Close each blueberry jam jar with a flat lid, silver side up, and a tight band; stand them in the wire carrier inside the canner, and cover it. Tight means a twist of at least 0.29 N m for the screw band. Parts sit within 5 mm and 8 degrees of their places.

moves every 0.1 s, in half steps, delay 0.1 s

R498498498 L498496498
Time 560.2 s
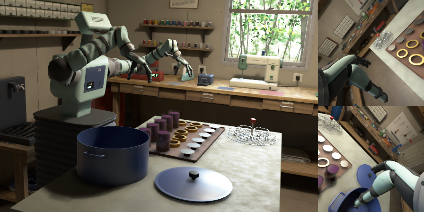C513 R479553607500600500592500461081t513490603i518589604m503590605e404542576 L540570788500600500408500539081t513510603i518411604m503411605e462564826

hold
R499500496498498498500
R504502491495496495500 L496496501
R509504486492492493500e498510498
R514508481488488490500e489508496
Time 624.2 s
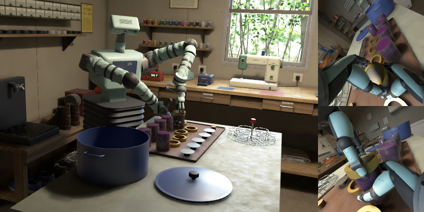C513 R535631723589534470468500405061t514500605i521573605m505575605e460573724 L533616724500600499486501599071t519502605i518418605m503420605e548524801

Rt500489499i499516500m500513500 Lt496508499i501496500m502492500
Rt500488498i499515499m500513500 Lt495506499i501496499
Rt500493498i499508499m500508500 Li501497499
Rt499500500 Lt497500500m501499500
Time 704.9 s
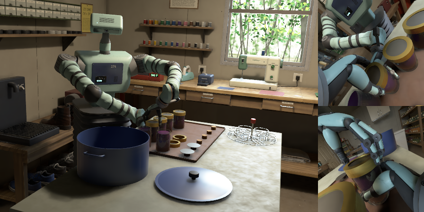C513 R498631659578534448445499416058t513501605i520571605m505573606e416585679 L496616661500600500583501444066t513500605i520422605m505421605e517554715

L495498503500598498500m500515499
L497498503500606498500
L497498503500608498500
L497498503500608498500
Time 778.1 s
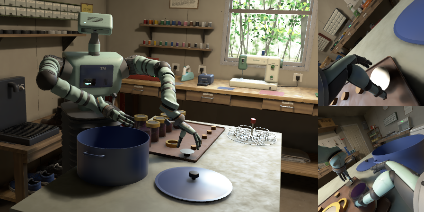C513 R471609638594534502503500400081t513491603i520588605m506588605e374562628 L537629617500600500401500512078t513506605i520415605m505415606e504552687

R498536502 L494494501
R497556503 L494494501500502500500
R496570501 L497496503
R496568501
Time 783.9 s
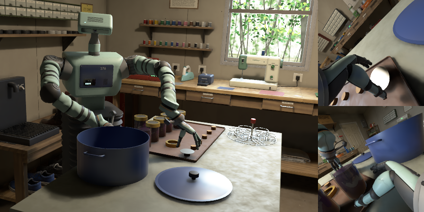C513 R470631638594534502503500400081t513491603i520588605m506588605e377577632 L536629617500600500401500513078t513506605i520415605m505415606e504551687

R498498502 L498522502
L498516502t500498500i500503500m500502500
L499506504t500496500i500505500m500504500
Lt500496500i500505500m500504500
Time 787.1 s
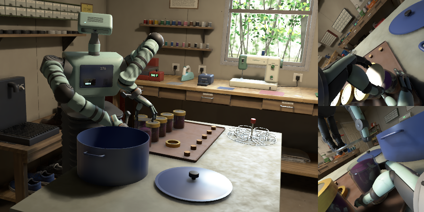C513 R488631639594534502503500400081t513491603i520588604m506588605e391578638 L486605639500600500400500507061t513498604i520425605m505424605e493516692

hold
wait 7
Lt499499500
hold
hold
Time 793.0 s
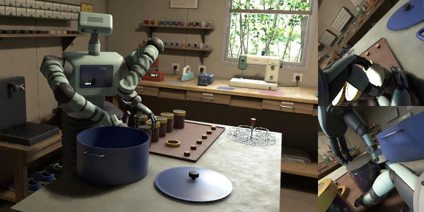C513 R488631639594534502503500400081t513491603i520588604m506588605e391578638 L486615639500600500400500507062t513499604i520424605m505424605e493522689

Lt500503500i500497500m500497500
Rt500508502i500495501m500497500 L498492502t500506500i500493500m500493500
Rt500511502i500492501m500495500 L500472502t500506500i500492500m500493500
L505452503500494500500t500500501i500499500m500499500
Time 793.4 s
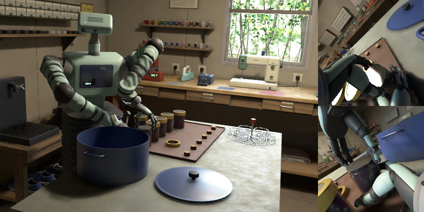C513 R488631639594534502503500400081t513492603i520587605m506588605e391578638 L486615639500600500400500507070t513503604i520420605m505420605e493522689

Rt500505500i500495500m500495500 L524446509500472500500t500503500i500497500m500496500
Rt500503500i500496500m500495500 L546456514500450500500t500505499i500496500m500494500
Rt500503500i500496500m500495500 L562486519500436500500i500494499
Rt500504500i500495500m500495500 L570518521502426500500
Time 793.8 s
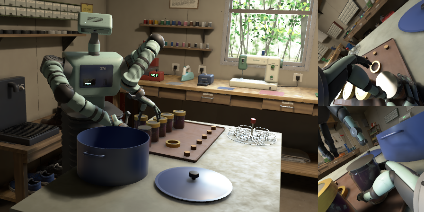C513 R488631639594534502503500400066t513502605i520578605m506581605e391578638 L492605641500600499401500486081t513508604i520414605m505414606e495517692

Ri500495500m500495500 L574532521502424500500
Rt500498500i500501500m500495500 L572534521500424498500
Rt499500500i500499500m499500500 L573540523500424498500
Rt500505500i500498500m500499500 L568548522500428500500e538580496
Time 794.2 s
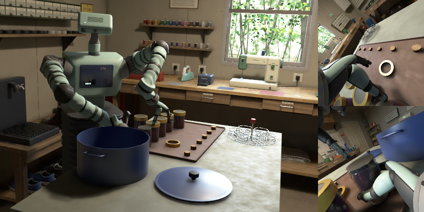C513 R488631639594534502503500400061t513502605i520575605m506576605e391578638 L508611645500600500425500434081t512511603i520412605m505411605e500527691

L555562517500444500500e531590493
L536570513500462498500
L516554509500480498500
L503532505
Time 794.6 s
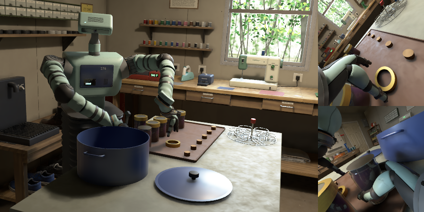C513 R488631639594534502503500400060t513503604i520575605m506577605e391578638 L521625649500600501461500408081t512511603i520412605m505411605e507544690

L498514502
hold
hold
hold
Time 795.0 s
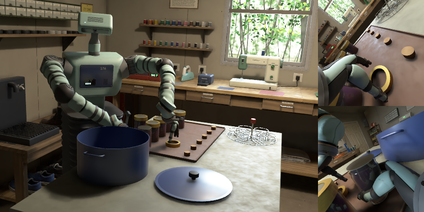C513 R488631639594534502503500400060t513503604i520575605m506577605e391578638 L521630649500600501463500407081t512511603i520412605m505411605e507548689

hold
Rt500510500i499494500m500495499 L497512503t500495502i500503501m500505500
Rt501520499i499489500m499490499 L497528503t500493502i500504501m500503500
Rt501528497i499485500m499486499 L498528502t500499501i500502501m500501500
Rm499487499 L498520502t500496501i500502500m500504500
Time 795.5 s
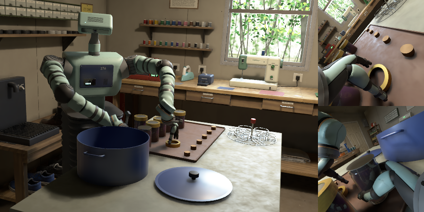C513 R488631639594534502503500400058t513504604i520574605m506576605e391578638 L521634649500600501463500407081t513507604i520415606m505414605e506551689

Rt502529496i499484499m500485498 L497510505t500496500i500500499
Li500500499m500504500
Lt500502500i500495499m500505500
hold
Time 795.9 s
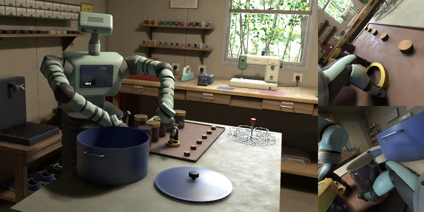C513 R488631639594534502502500400057t513505605i520573605m506575605e391578638 L521637649500600501463501407074t513504605i520418606m505417605e506553689

Lm500505500
Lm500505500
Lm500505500
Lt500498501m501500500
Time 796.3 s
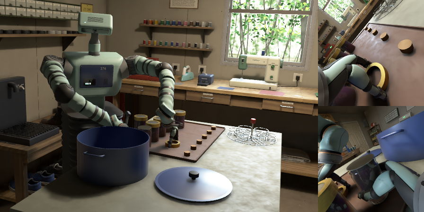C513 R488631639594534502503500400057t513505605i520573605m506575605e391578638 L521637649500600501463500407076t513507604i519415606m505422605e506553689

Lt500486502i500504501m500504499
Lt501474503i500509502m500509499
Lt501469501i500512502m500514498
L498492502m500516498
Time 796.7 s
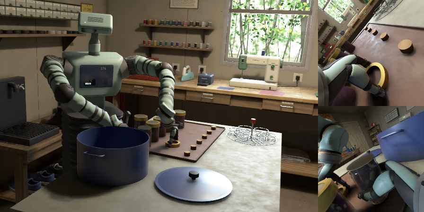C513 R488631639594534502503500400057t513505605i520573605m506575605e391578638 L521637649500600500463500407070t513502605i520418607m505422605e506553689

L498474502t500474500
L496450501500498500500m500517498
L492420500500492500500
L484398500500482500500
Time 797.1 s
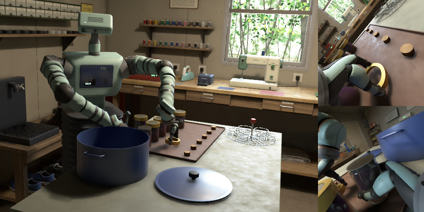C513 R488631639594534502503500400057t513505605i520573605m506575605e391578638 L521632649500600500464500407068t513502605i520420607m505423605e507549689

L462402494500460500500
L442416486500438500500
L433436484500428500500
L431454484500426502500
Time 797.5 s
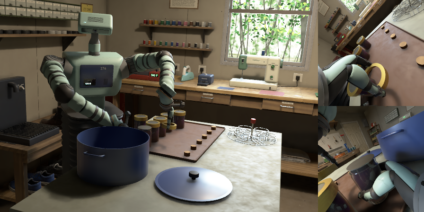C513 R488631639594534502503500400057t513505605i520573605m506575605e391578638 L514611647500600499492500400068t512502605i520421607m505424605e505538690

L431462484502424502500
L431462484502422502500t502473501i498507501m500515498
L431466484500424502500
L433476486498426502500
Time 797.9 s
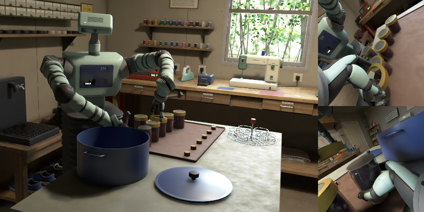C513 R488631639594534502503500400057t513505605i520573605m506575605e391578638 L499602643501600500548500412068t512502605i520420607m505424605e504537690

L442506488500438502500
L457532493500454502500
L477538497498474502500
L490530500
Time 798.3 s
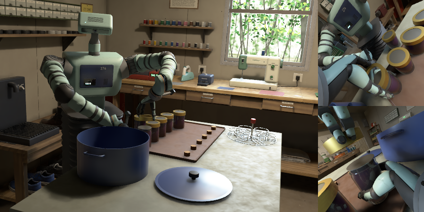C513 R488631639594534502503500400057t513505605i520573605m506575605e391578638 L487604640500600501582500443068t513502605i519420607m505424605e510540693

L494516501500498500500
L497502503
hold
hold
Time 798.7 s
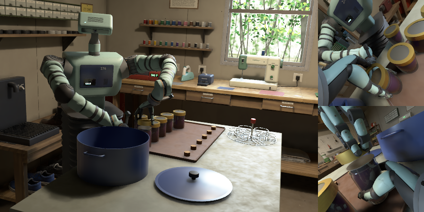C513 R488631639594534502503500400057t513505605i520573605m506575605e391578638 L486608639500600501584500446068t513502605i519420607m505424605e510543693

hold
L497510505
L495524507t500473500
L497522505
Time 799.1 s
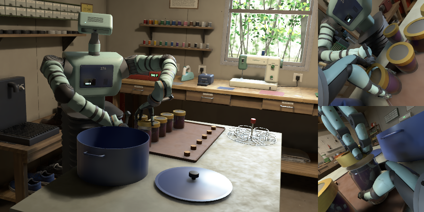C513 R488631639594534502503500400057t513505605i520573605m506575605e391578638 L486610640500600500584500446068t513502605i519420607m505424605e510543693

L497514503
L497510503
L498508502498504500500
L498504502498526500500
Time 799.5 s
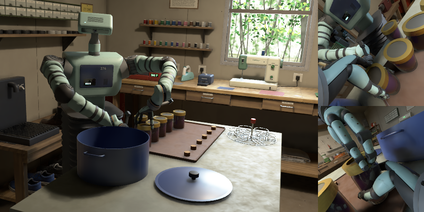C513 R488631639594534502503500400057t513505605i520573605m506575605e391578638 L486614640500600500584500446068t513502605i519420607m505424605e511546692

L500500502500554500500
L500502502500582498500
L500502502500600498500
L500500500500606498500
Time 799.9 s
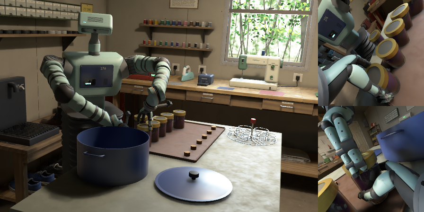C513 R488631639594534502503500400057t513505605i520573605m506575605e391578638 L486615640499600500549501413068t513502605i519420607m505423606e502546687

L500500500498608498500
L500500500498608498500
L502500500497608497500
L500500500498608498500t499474500i500507501
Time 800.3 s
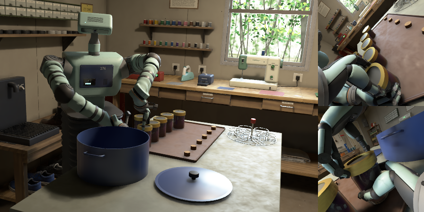C513 R488631639594534502502500400057t513505605i520573605m506575605e391578638 L487615640500600501470501405068t513502605i519420607m505423606e490541682

L500500498498608500500
L500500498498608500500
L498500500498608500500
L498500500498608500500
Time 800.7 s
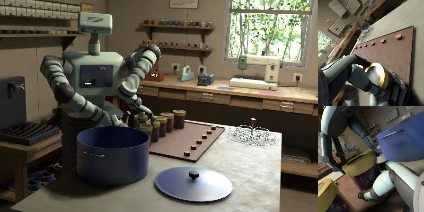C513 R488631639594534502502500400057t513505605i520573605m506575605e391578638 L487615639501600500409501458068t512502605i519420607m505423606e490531684

L498500498500608502500
L498500500500606502500
L498500500500606502500
L496500501500608502500
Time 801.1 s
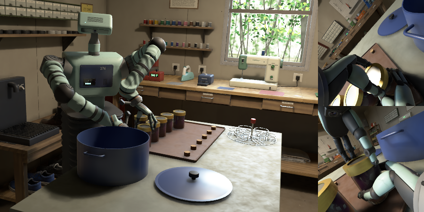C513 R488631639594534502502500400056t514505605i520573605m506575605e391578638 L486615638501600500408501539068t512502605i519420607m505423606e496522691

L497500503500606502500
L497500505500606502500
L497502505500604502500t500480501i500505501m501512499e578522557
L499500504502590502500t500494501i500502500m500504500e570534550
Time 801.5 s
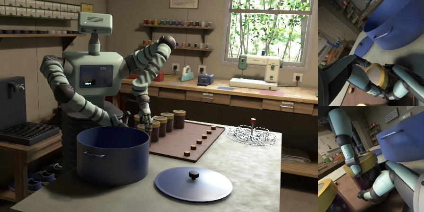C513 R488631639594534502503500400056t514505605i520573605m506575605e391578638 L485615638501600500465501594068t512502605i519420607m505423606e509519701

L501500504500568502500t500501500i500499500m500499500
L498500502500538502500t500501500i500499500m500499500e518510515
Lt500501500i500499500m500498500
Lt499501500i500499500m500498500
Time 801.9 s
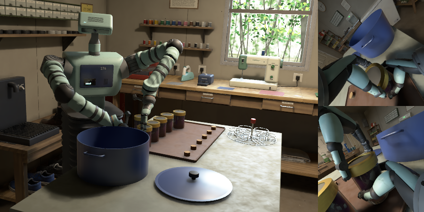C513 R488631639594534502502500400056t514505605i520573605m506575605e391578638 L485615639500600499507501600072t513505605i519419607m505422606e519524709

Lt499503499i500498500m500493500
Lt500504499i500495499m500490500
L498496502500496500500t500505499i500493498
L498484502500474500500t500503499i500493498m501495499
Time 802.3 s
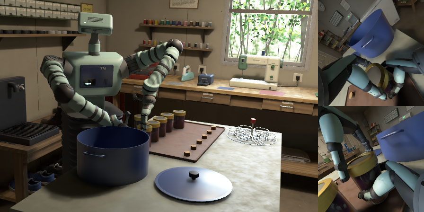C513 R488631639594534502502500400056t513505605i520573605m506575605e391578638 L486615639500600500506500600081t512509604i520416606m505413606e519524709

L498472502500446500500i500496499
L498478500500420500500
L498490500500400500500e448492448
L496496501500394498500
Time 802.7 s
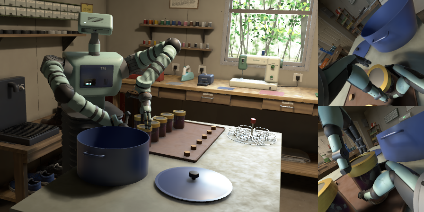C513 R488631639594534502502500400056t513505605i520573605m506575605e391578638 L486612639499600500459500591081t512510603i520411604m506410605e516522707

L496496501502394498500
L497496503502392498500
L498498502502392498500
L497498503500394498500
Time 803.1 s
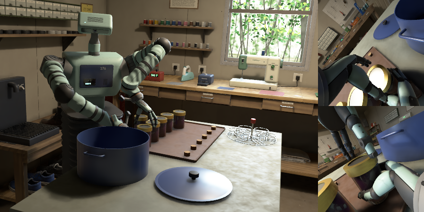C513 R488631639594534502502500400056t513505605i520573605m506575605e391578638 L486612639500600500405500532081t512511603i520411604m506410605e503522694

L497498503500394498500
Rt501529495i499485499 L497498503502392500500
L498498500500394500500
L498498502500394500500
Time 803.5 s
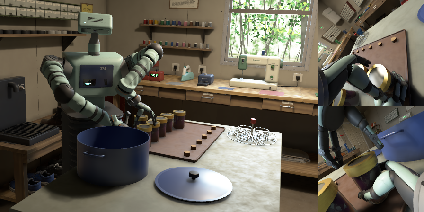C513 R488631639594534502502500400056t513505604i520573605m506575605e391578638 L486612639500600500413500451081t512511603i520411604m506410605e493529686

L498498502500394500500
L498498502500396500500
L498496502500396500500
L501498504500396500500
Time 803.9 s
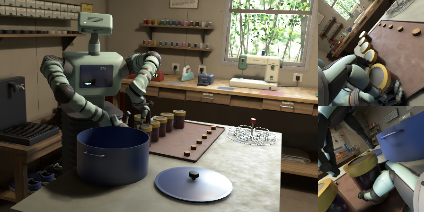C513 R488631639594534502502500400056t513505604i520573605m506575605e391578638 L486612639500600500477500403081t512511603i520411604m506410605e491539682

L501498504500396500500
L501498504500396500500
L501498504500398500500
L501498504500412500500
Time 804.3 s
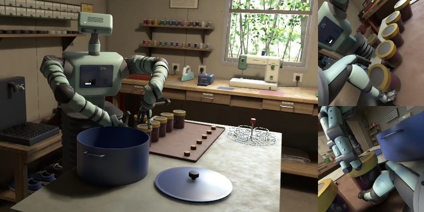C513 R488631639594534502502500400056t513505604i520573605m506575605e391578638 L486612639500600501555500417081t512511603i520411604m506410605e500546685

L499496504498432500500
L499496504498464500500
L498496502498490502500
hold
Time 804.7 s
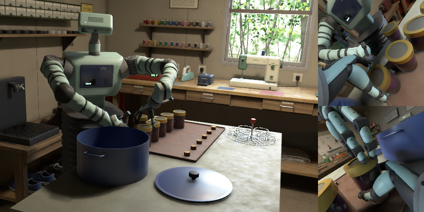C513 R488631639594534502502500400056t513505604i520573605m506575605e391578638 L486612639500600501584500446081t512511603i520411604m506410605e512549693

L497498503
hold
hold
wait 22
L497506503t500491501i500507501m500505500
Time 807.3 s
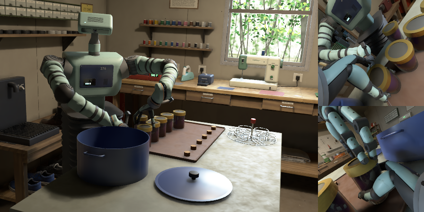C513 R488631639594534502503500400056t513505604i520573605m506575605e391578638 L486612639499600500584501446081t512511603i520411604m506410605e512549693

L497516503t500490501i500508501m500506500
L497516503m500506500
L497510503t500494500i501505500m500506500
L498504502t500499500i501505500m500506500
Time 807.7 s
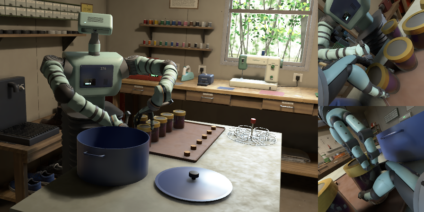C513 R488631639594534502503500400056t513505604i520573605m506575605e391578638 L486615639499600500584501446073t512502604i519418605m506416605e512551693

Li500505500m500506500
Lt500497500i500501500m500501500
Lt501486501i499505501m500504501
Lt501475500i499510501m500509500
L497498503500504498500t502468497i499516501m500514499
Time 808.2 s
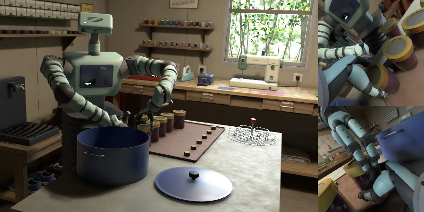C513 R488631639594534502503500400056t513505604i520573605m506575605e391578638 L486616639499600500584501446068t512501604i520420605m506420605e512551693

L497498503500526498500t502469497m500514499
L497498505500554500500m500514499
L497498503500582500500
L497500503500600500500
